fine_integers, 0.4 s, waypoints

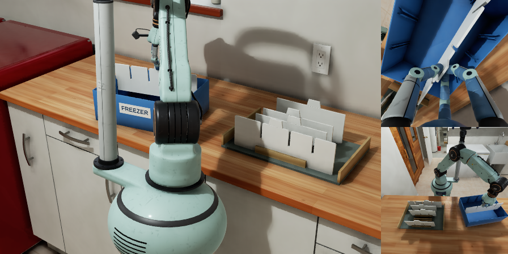R 406 408 193, -6 6 -100, 98 22 -4, 1, tips 0 -11 147, 5 5 145, -6 4 146. Base. Camera -988 -792 882, 71 54 -46, 60 -80 -2
40589,40756,19335,-19176,-23875,-126,75,0,-1094,14674,531,469,14506,-553,446,14568,0,0,0

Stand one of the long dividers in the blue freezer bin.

40645,40790,14923,-19148,-23847,-175,633,0,576,13714,-1165,-718,13251,1201,-720,13212,-4,-4,0
